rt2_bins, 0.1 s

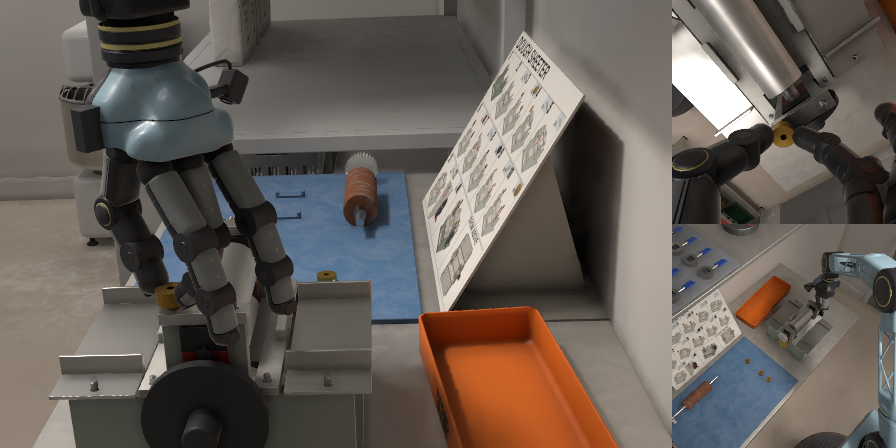R 664 -389 199, 1 1 -100, 83 -56 1, 17, tips 0 -22 175, 30 94 176, 0 19 178, -30 94 176. Camera 892 -1083 503, -12 93 -35, 99 12 -4

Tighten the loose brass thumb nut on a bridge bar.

0 128 128 128 128 128 91 250 128 128 128 128 128 128 128 128 128 128 128 128
